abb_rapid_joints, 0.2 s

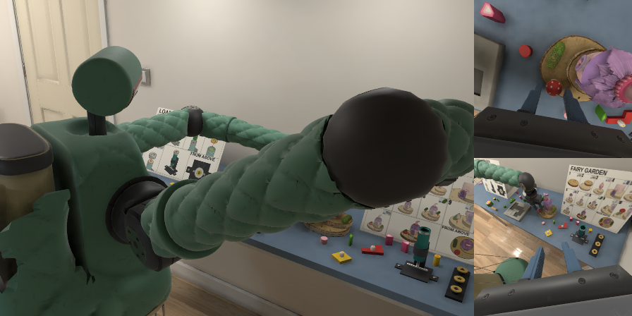R joints 9 125 -13 116 -16 45 115, 629 -476 389, 40 60 -69, 84 -55 0, 35. L joints 88 22 -94 92 87 -86 98, 796 -43 68, 0 2 -100, 46 -89 -1, 43. Torso joints 579. Base. Camera -304 -910 795, 61 71 -36, 76 -64 2
T_ROB_R: MoveAbsJ [9.2,125.1,-12.5,115.9,-16.5,45.1,115.1], vmax, fine, tool0;
T_ROB_R: g_MoveTo 34.8;
T_ROB_L: MoveAbsJ [87.9,22.2,-94.1,92.3,87.1,-85.7,97.8], vmax, fine, tool0;
T_ROB_L: g_MoveTo 42.6;
Set_torso [578.9];
Set_base [0.0,0.0,0.0];

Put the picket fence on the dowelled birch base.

T_ROB_R: MoveAbsJ [9.2,125.1,-12.6,116.0,-16.5,44.9,115.0], vmax, fine, tool0;
T_ROB_L: MoveAbsJ [89.6,24.8,-93.4,96.5,88.5,-87.0,97.5], vmax, fine, tool0;
T_ROB_L: g_MoveTo 63.6;
Set_torso [579.9];
